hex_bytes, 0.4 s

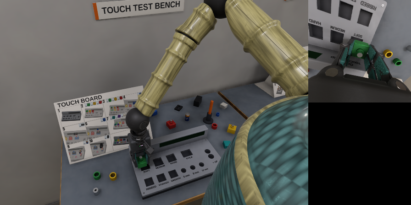R -68 707 524, -1 100 1, -94 0 -34, 39. Base. Camera 799, -1 61 79, 100 1 0

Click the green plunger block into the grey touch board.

7DC7728C48007F980CFFF800800800
